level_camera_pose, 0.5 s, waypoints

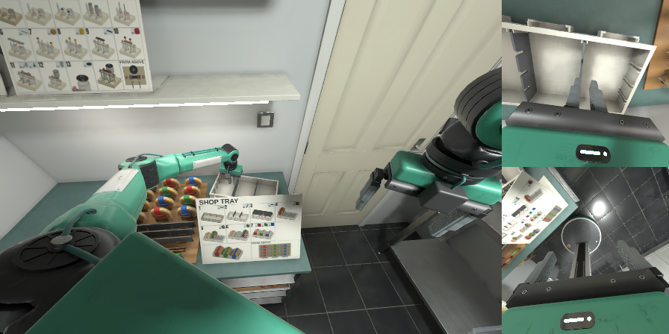R 271 283 170, 0 100 0, 90 0 -44, 110. L -103 709 632, -1 100 1, -97 -1 24, 16. Base. Head 26 43. Camera 808, 0 68 73, 100 0 0
R568571293500600500590500456110 L474677408499600501403499524016 B500500500 E500500

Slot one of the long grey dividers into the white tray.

R568571292500600500590500456110 L451666393500600500416500555016
